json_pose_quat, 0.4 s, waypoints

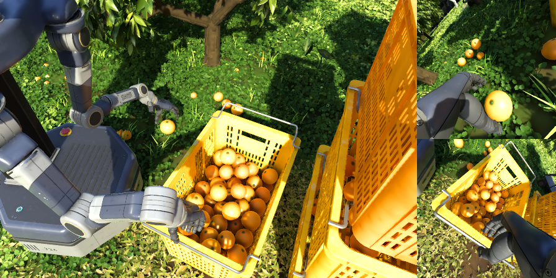R 501 -271 404, 0 -29 -96, 35 90 -27, 31, tips 15 24 124, 21 70 125, 4 70 125, -12 71 122, -28 73 109. L 292 461 103, 0 0 -100, -86 -50 0, 96, tips 15 9 124, 21 -104 125, 4 -105 125, -12 -103 122, -28 -102 104. Camera 587 -585 1139, -4 67 -74, 100 9 2
{"right": {"position": [0.501, -0.271, 0.404], "rotation": [0.026, 0.174, 0.974, -0.143], "gripper": 0.031, "thumb": [0.015, 0.024, 0.124], "index": [0.021, 0.070, 0.125], "middle": [0.004, 0.070, 0.125], "ring": [-0.012, 0.071, 0.122], "little": [-0.028, 0.073, 0.109]}, "left": {"position": [0.292, 0.461, 0.103], "rotation": [0.003, 0.867, -0.498, 0.000], "gripper": 0.096, "thumb": [0.015, 0.009, 0.124], "index": [0.021, -0.104, 0.125], "middle": [0.004, -0.105, 0.125], "ring": [-0.012, -0.103, 0.122], "little": [-0.028, -0.102, 0.104]}}

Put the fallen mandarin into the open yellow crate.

{"right": {"index": [0.021, 0.071, 0.125], "little": [-0.027, 0.073, 0.109]}, "left": {"position": [0.294, 0.463, 0.046], "rotation": [-0.002, 0.867, -0.498, 0.000], "gripper": 0.085, "thumb": [0.015, 0.003, 0.124], "index": [0.021, -0.097, 0.125], "middle": [0.004, -0.097, 0.125], "ring": [-0.012, -0.097, 0.122], "little": [-0.028, -0.097, 0.106]}}
